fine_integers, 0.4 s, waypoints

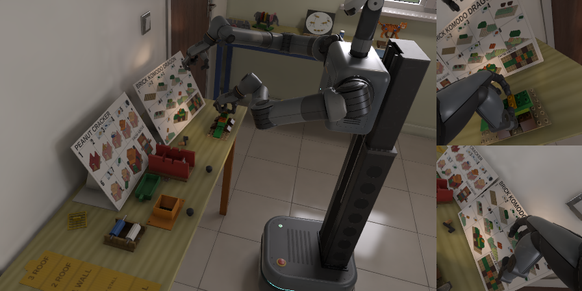R 660 -261 253, 0 0 -100, 96 29 0, 29, tips 18 15 108, 27 77 109, 6 44 75, -13 40 67. L 508 -227 67, -1 -12 -99, -100 1 1, 14, tips 17 -25 108, 26 -66 109, 6 -45 64, -14 -43 57. Camera 424 1286 977, 5 -81 -59, -99 -12 7
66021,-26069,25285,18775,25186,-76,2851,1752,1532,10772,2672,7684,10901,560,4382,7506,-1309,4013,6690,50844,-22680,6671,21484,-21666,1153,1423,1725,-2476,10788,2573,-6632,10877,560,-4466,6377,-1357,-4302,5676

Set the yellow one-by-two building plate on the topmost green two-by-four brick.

66109,-26044,25244,18691,25184,2,2882,1662,1580,10868,2680,7670,10900,560,4383,7517,-1339,4058,6685,50852,-22694,6644,21583,-21607,1099,1639,1731,-2278,10789,2573,-6735,10882,560,-4474,6377,-1348,-4311,5678
